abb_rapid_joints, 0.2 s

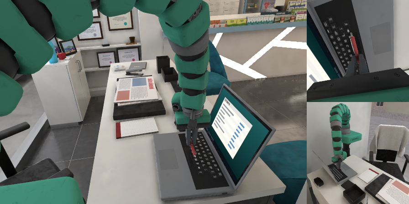R joints -68 19 21 20 -32 14 -28, 428 426 69, 0 1 -100, -99 11 0, 9. Torso joints 377. Camera 236 -96 521, 11 88 -46, 99 -15 -5
MoveAbsJ [-67.8,18.9,20.8,19.6,-31.9,14.0,-27.7], vmax, fine, tool0;
g_MoveTo 8.7;
Set_torso [377.4];

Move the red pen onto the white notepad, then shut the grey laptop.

MoveAbsJ [-70.0,18.6,19.3,19.4,-29.5,14.8,-15.4], vmax, fine, tool0;
g_MoveTo 0.0;
